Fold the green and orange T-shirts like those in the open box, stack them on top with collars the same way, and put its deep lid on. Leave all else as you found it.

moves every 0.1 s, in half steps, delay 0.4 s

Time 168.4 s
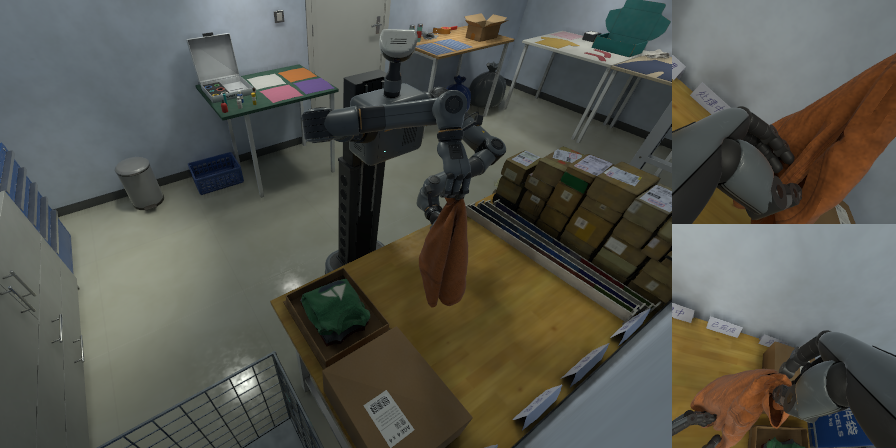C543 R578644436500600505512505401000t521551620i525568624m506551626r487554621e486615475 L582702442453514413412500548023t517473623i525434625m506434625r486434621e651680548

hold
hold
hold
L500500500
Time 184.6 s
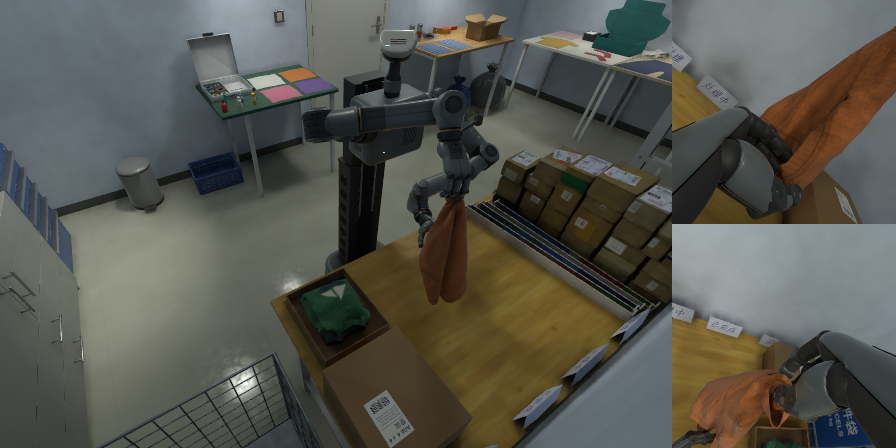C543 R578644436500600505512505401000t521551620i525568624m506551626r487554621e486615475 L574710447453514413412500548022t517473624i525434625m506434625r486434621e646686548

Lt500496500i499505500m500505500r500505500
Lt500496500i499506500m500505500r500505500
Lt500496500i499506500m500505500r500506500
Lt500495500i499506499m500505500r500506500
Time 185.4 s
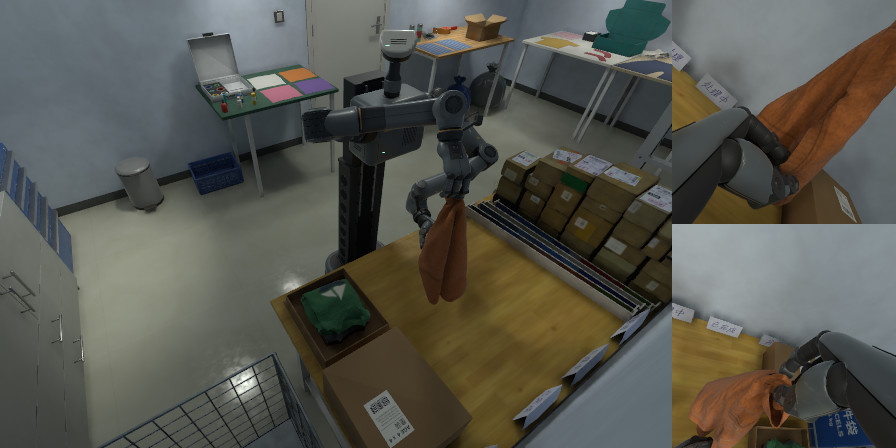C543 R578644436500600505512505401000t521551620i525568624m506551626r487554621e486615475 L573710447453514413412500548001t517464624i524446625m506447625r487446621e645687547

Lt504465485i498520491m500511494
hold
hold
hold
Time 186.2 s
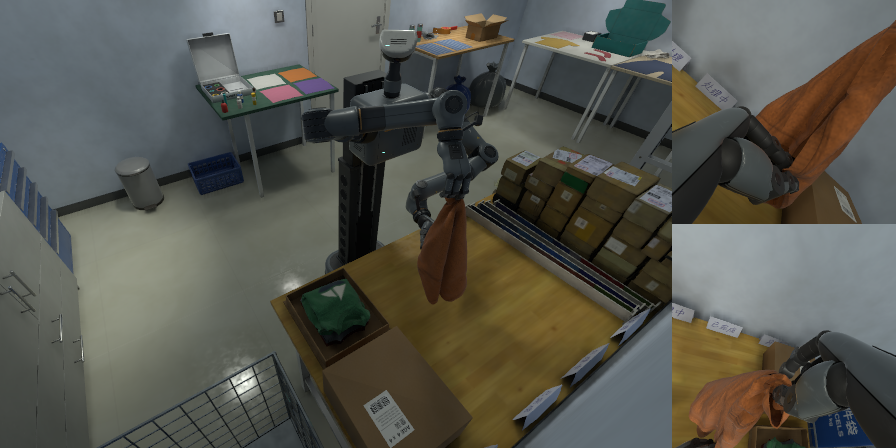C543 R578644436500600505512505401000t521551620i525568624m506551626r487554621e486615475 L573710447453514413412500548000t517463625i524448625m506450626r487452621e645687547

hold
Le501490494
Le500478486
Le502470480
L502498499498500501500e502466480
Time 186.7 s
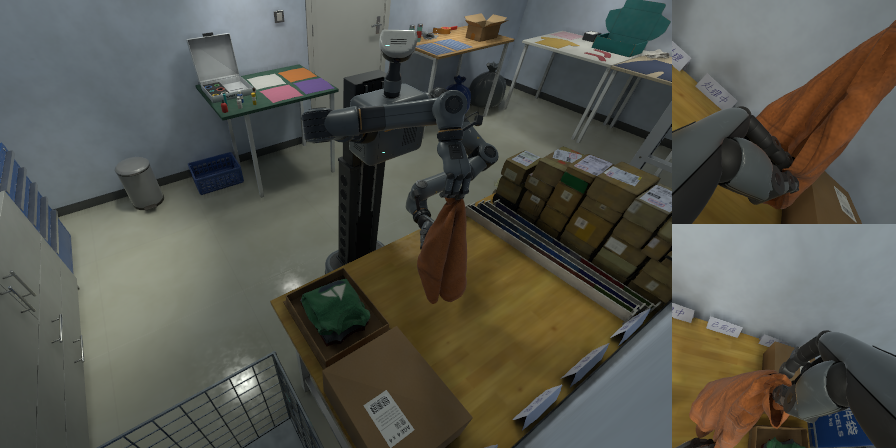C543 R578644436500600505512505401000t521551620i525568624m506551626r487554621e486615475 L573710447453514413412500548000t517463625i524448625m506450626r487452621e645687547

R500500500 L521480496490508504500e523476507
R497504499498498501500 L546460495479518508500
R497508499498496501500 L557450500476526508500
R498508501497494499500 L555448505478528507500
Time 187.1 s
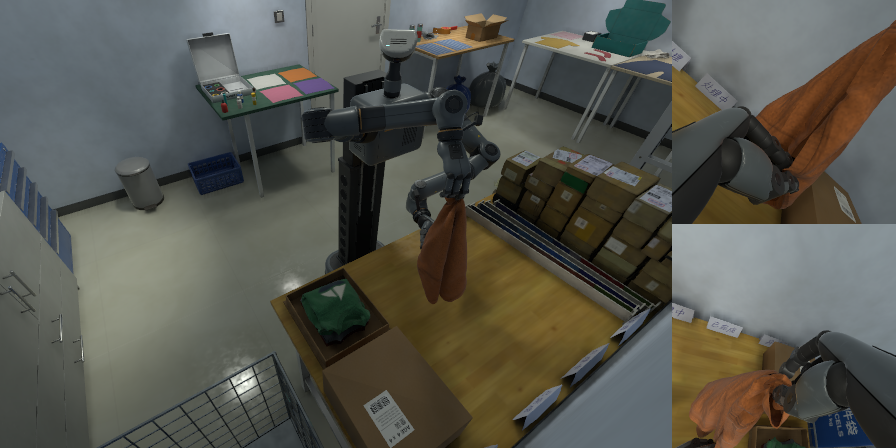C543 R578644436500600505512505401000t521551620i525568624m506551626r487554621e486615475 L573710447453514413412500548000t517463625i524448625m506450626r487452621e646683545

R497508499497494499500 L548450512482528504500
R494510499499492498500 L539454518487530501500
R494512499499492498500 L534458521490530499500
R496510498497494499500 L532462525493530497500e538462545
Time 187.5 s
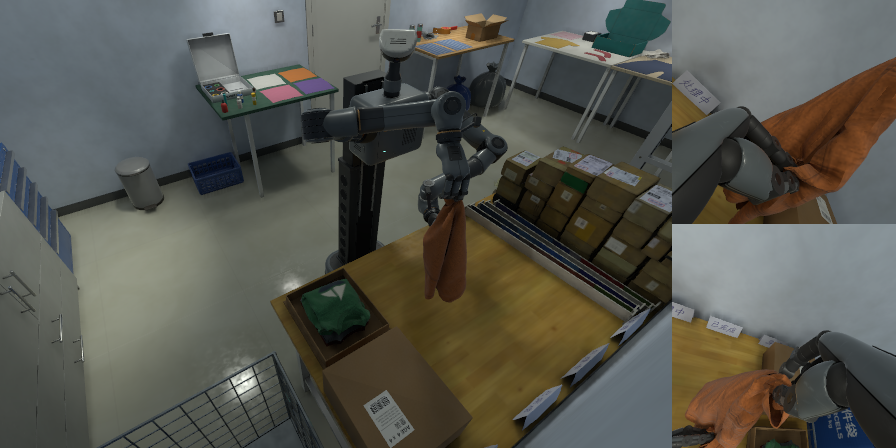C543 R577645435499600505513505401000t521551620i525568624m506551626r487554621e485615475 L581703446442502418418503558000t517463625i524448625m506450626r487452621e654677550

R501510497498494501500 L529468527497530495500
R501510497500494500500 L525474529500528493500
R501510497499494498500 L522478531505526492500
R498510497497494499500 L519482531508526490500
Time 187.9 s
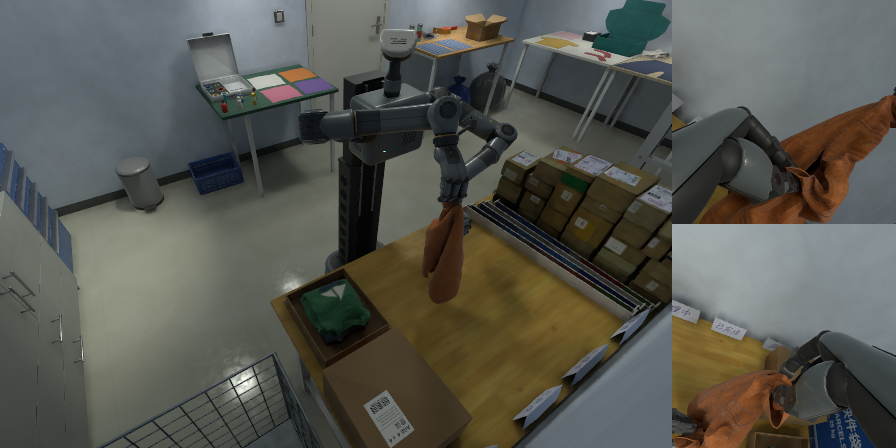C543 R576647435500600503519503402000t521551620i525568624m506551626r487554621e483617476 L589692450426492433433509574000t517463625i524448625m506450626r487452621e664670561

R498512497497494499500 L516488530510524489500
R500512496499492498500 L518492529511522488500
R502512496500492500500 L516496525515518486500
R502510496498494501500 L515498524516516488500
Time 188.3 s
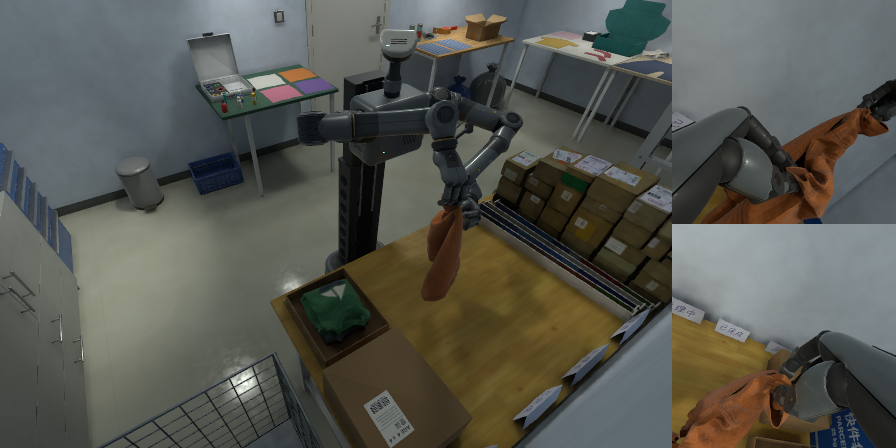C543 R576650434500600502523502403000t521551620i525568624m506551626r487554621e481618476 L595686457413497451451511586000t517463625i524448625m506450626r487452621e670663571

R502512496497494499500 L513500520518514487500
R501512497499494498500 L513504518519512486500
R501512497500494500500 L513502513518510484500
R501514497500492500500 L514504510518508484500
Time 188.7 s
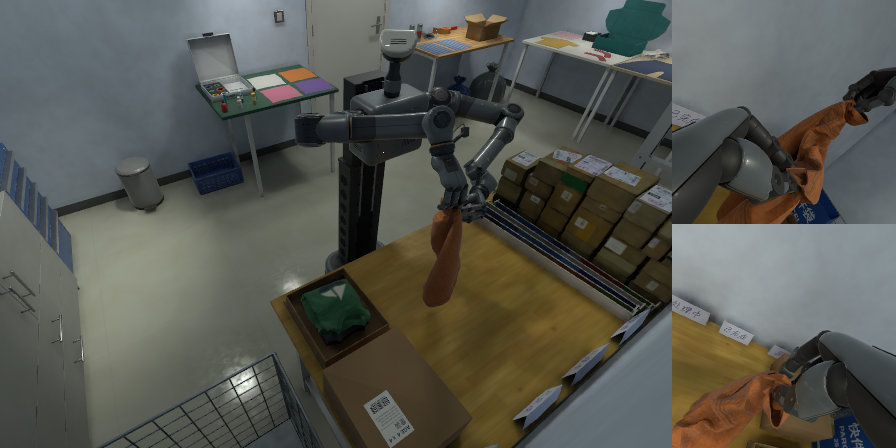C543 R576652433500600501529501404000t521551620i525568624m506551626r487554621e480619476 L598685464406509466466506594000t517463625i524449625m506450626r487452621e673658579

R501516497500492500500 L514498508518504484500
R501514497500494500500 L518496505517502485500e499448503
R501514497499494498500 L521490503515500483500e497454502
R502516499499494498500 L524488501516498480500e494444501
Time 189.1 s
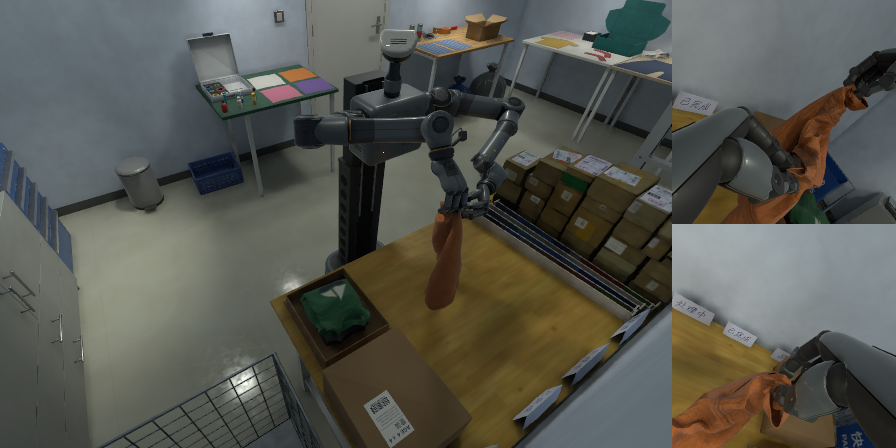C543 R577655433500600500533500406000t521551620i525568624m506551626r487554621e479620476 L601686469405523477475496597000t517463625i524449625m506450626r487452621e675653583

R503516501500492500500 L527482497513494480500e491438501
R502516499500492500500 L527476495511492479500e489444502
R503516498500494500500 L526470493509490480500e489450505
R502516499500494500500 L530466491508488479500
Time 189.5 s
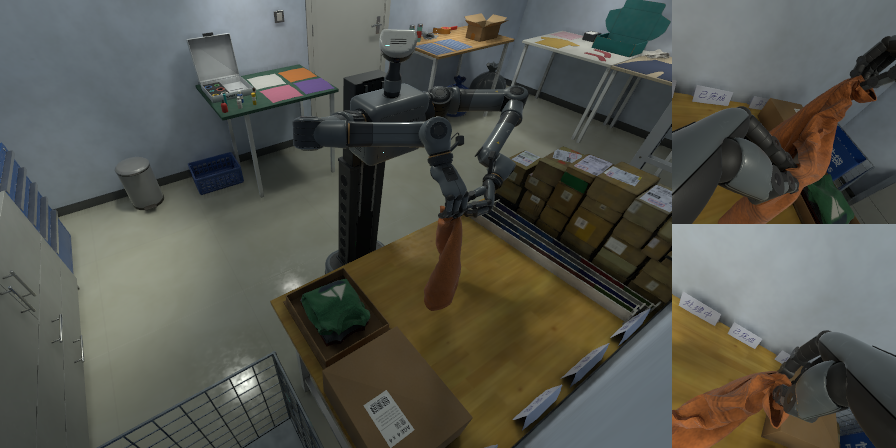C543 R577658432500600500538500408000t521551620i525568624m506551626r487554621e478622476 L605686470409537483476486596000t516463625i524449625m506450626r487452621e674642583

R502516499500492500500 L529460489504486481500
R502518499500492500500 L529454489503484482500
R504518500500494500500 L528446487500482481500
R504518500499494498500 L526440486498482482500
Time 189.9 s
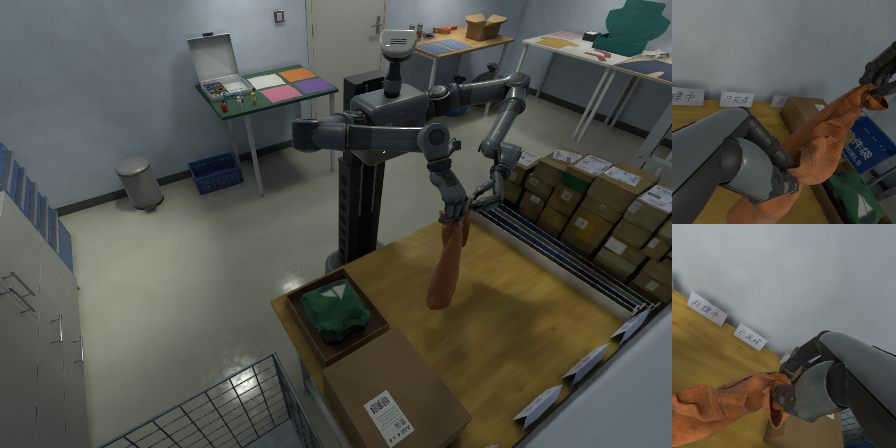C543 R578662431500600500543500410000t521551620i525568624m506551626r487554621e478623476 L611682469416552482468481593000t517464625i524449625m506450626r487452621e672629584

R503516501499494498500 L522436486495482484500
R502514499500494500500 L519430486492482484500
R502512499e500496500 L516424488489480486500e493476507
R503508501500498500500 L512424490488480489500
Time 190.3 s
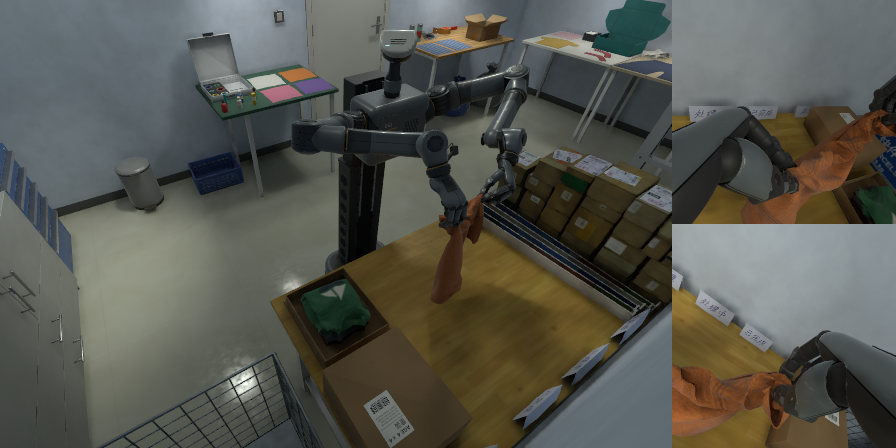C543 R578666431500600500548500412000t521551620i525568624m506551626r487554621e477624476 L618672466428564474454485588000t517464625i524449625m506450625r487452621e670624586

R501504502500498500500 L506448494490488492500
L501480497
hold
hold
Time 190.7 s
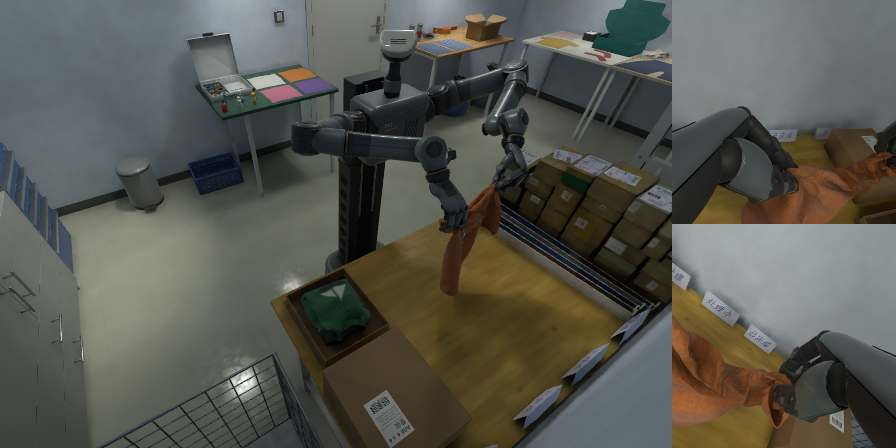C543 R579670431500600500552500414000t521551620i525568624m506551626r487554621e477625475 L623657463441570460441495580000t516464625i524449625m506451625r487452621e669619588

hold
hold
hold
R498498501
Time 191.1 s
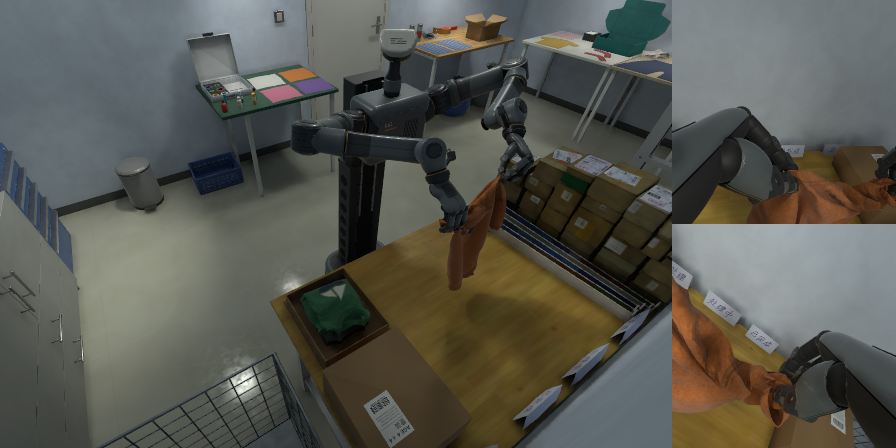C543 R579670431500600500552500415000t521551620i525568624m506551626r487554621e477625475 L624650462445570454436501577000t516464625i524449625m506451625r487452621e668618588

hold
hold
hold
L499500503
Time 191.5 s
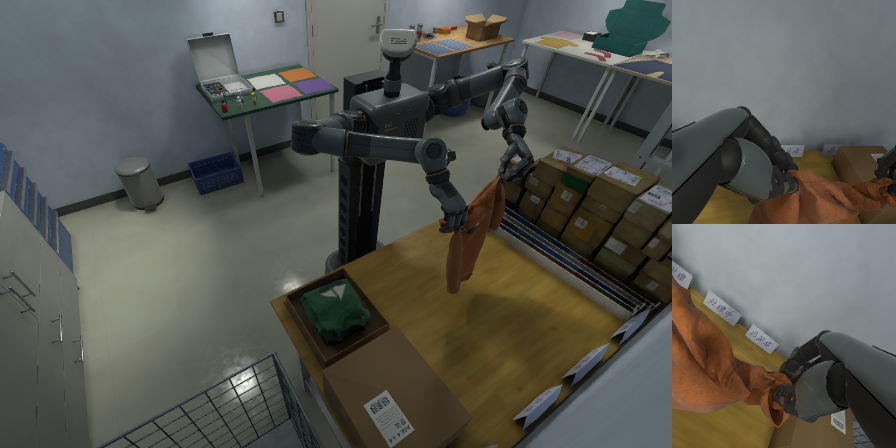C543 R579670431500600500552500415000t521551620i525568624m506551626r487554621e477625475 L624650462445570455437501577000t516464625i524449625m506451625r487452621e668618588

hold
hold
hold
hold
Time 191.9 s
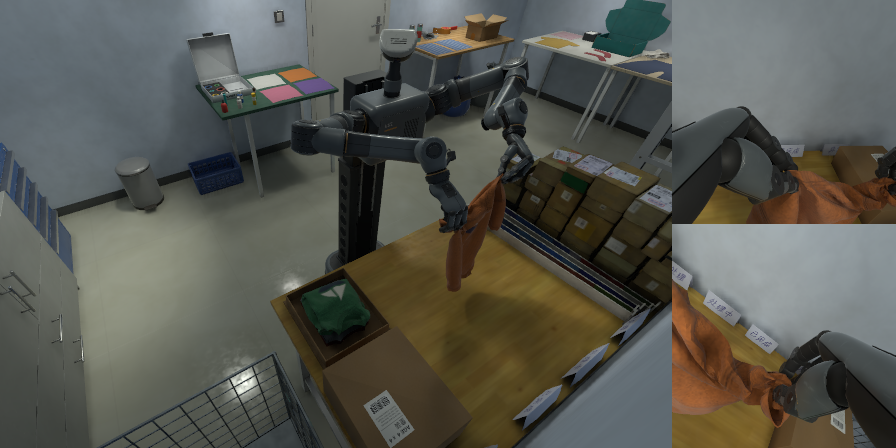C543 R579670431500600500552500415000t521551620i525568624m506551626r487554621e477625476 L624650462445570455437501577000t516464625i524449625m506451625r487452621e668618588

hold
hold
hold
hold
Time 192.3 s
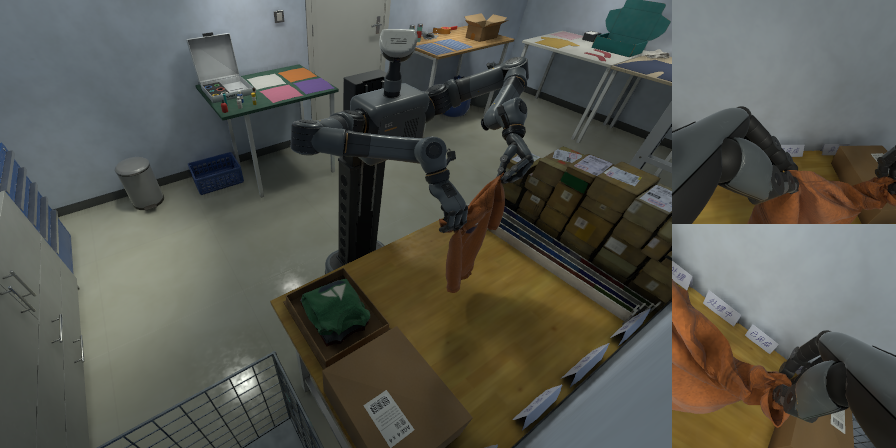C543 R579670431500600500552500415000t521551620i525568624m506551626r487554621e477625476 L624650462445570455437501577000t516464625i524449625m506451625r487452621e669618588

hold
hold
hold
hold
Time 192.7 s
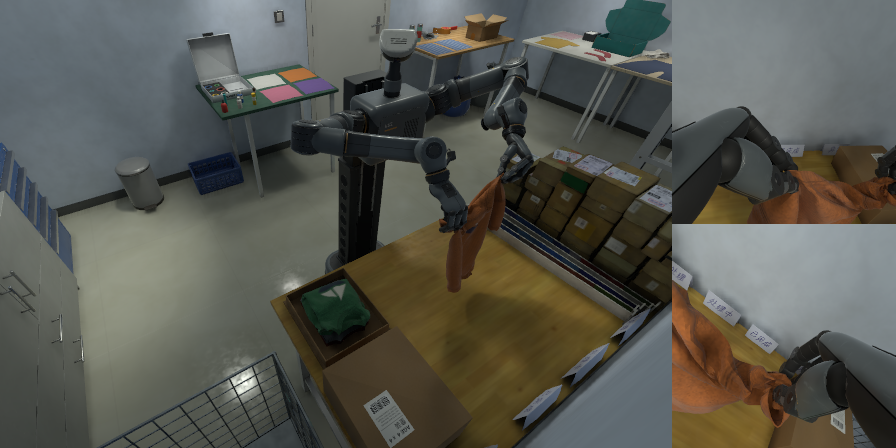C543 R579670431500600500552500415000t521551620i525568624m506551626r487554621e477625476 L624650462445570455437501577000t516464625i524449625m506451625r487452621e669618588

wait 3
Rt499516491m500488493
Rt498504497i500494499m500498497r499506501
Rt496482502i500502500m500512499r499511500
Rt496468504i501507501m500520499r498520500
Rt495465504i501508501m500520500
Rm500513499
Rt499492500i500502500m500507499
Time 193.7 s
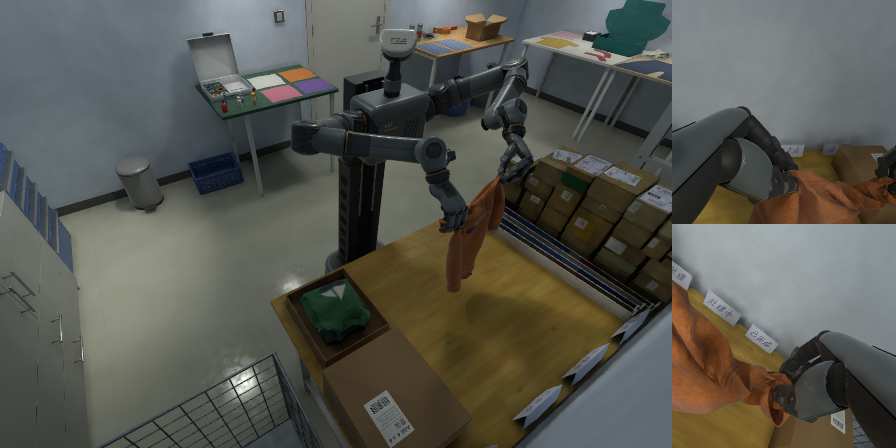C543 R579670431500600500552500415000t521551620i525568624m506552626r487556621e477625476 L624650462445570455437501577000t516464625i524449625m506451625r487452621e669618588

Rt500499500
Rm500502500
hold
Rt500501500
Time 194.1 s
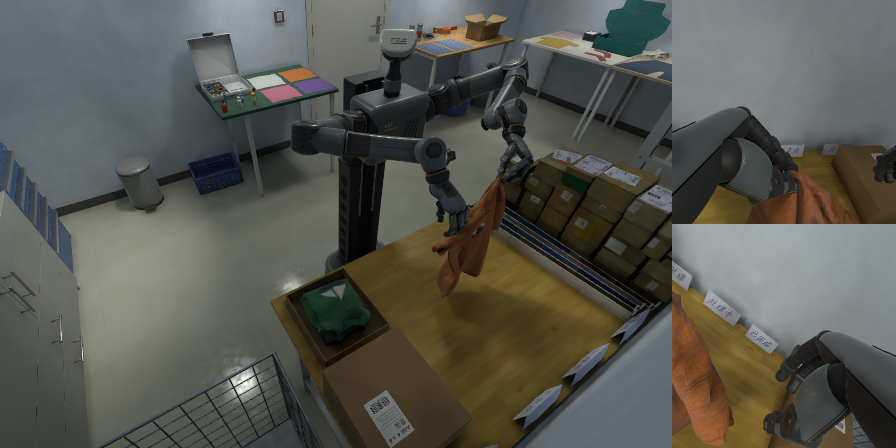C543 R579670431500600500552500415039t517518624i526576625m506572625r485575621e477625476 L624650462445570455437501577000t516464625i524449625m506451625r487452621e669618588

hold
hold
R499500498
R496500498
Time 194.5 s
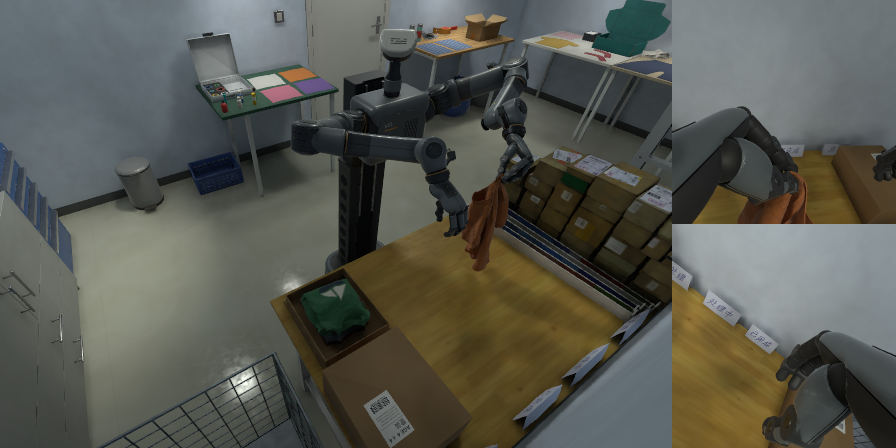C543 R579670431500600500552500415042t516517623i526576625m506576624r485576621e477625476 L624650462445570455437501577000t516464625i524449625m506451625r487452621e669618588

R494498499
R493494497
R490494495
R487496494502500499500
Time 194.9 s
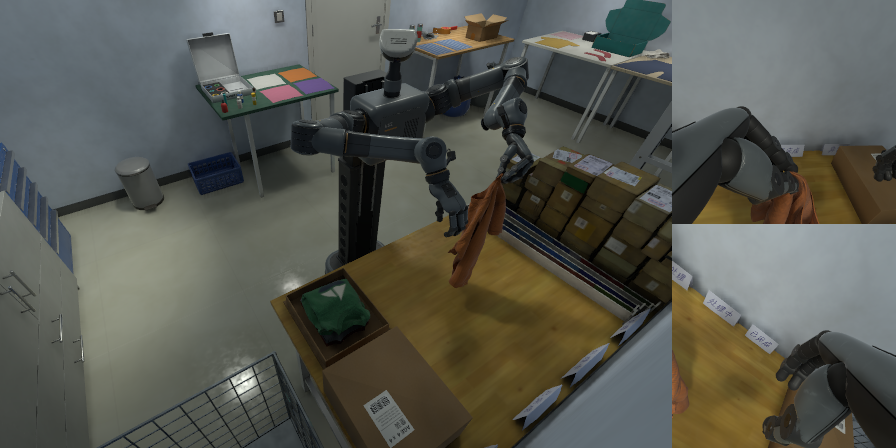C543 R579670431500600500552500415042t517518623i526576625m506576624r485576621e477625476 L624650462445570455437501577000t516464625i524449625m506451625r487452621e669618588

R481498496503500493500
R472500496506500487500
R460502497512500481500
R454504498516500476500
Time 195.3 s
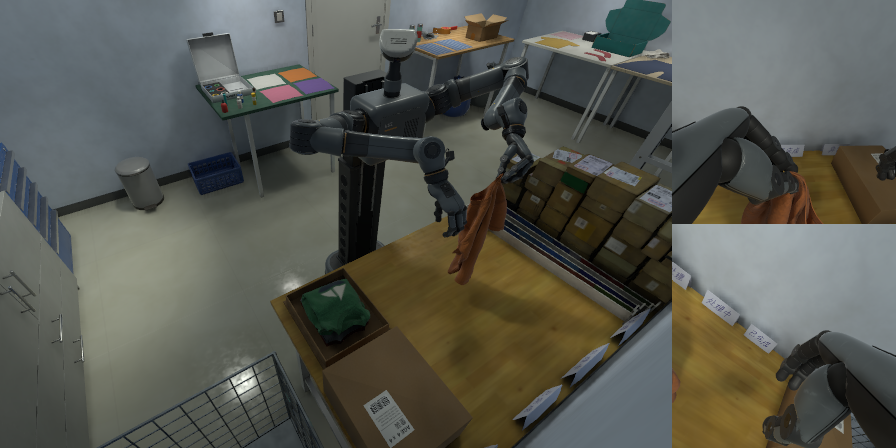C543 R577669430500600500552500415042t517518623i526576625m506576624r485576621e476625476 L624650462445570455437501577000t516464625i524449625m506451625r487452621e669618588

R462504500516498473500
R474506504517498475500
R485508507517496475500
R491508508517496475500
